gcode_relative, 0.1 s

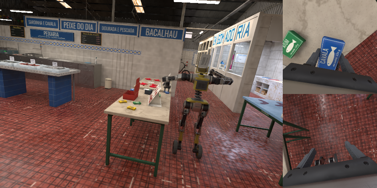R 410 -209 328, 34 0 -94, 0 -100 0, 95. L 446 430 70, 1 0 -100, 48 -88 0, 59. Base. Camera -2248 473 711, 95 14 -26, 17 -98 10

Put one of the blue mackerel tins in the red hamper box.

T2 G91 G1 X3.9 Y-14.3 Z17.7 A0.4 B-1.0 C-2.0 S49.4
